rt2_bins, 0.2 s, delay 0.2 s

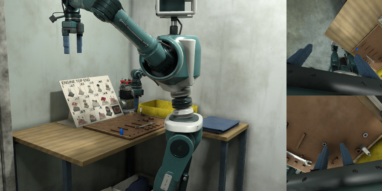R 307 -390 913, 0 0 -100, 42 -91 0, 30. L 430 231 1283, 0 0 -100, 0 -100 0, 110. Base. Camera -165 1453 1330, 22 -96 -18, -97 -23 2

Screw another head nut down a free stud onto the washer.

0 121 136 114 128 128 153 186 128 128 128 128 128 128 0 128 128 128
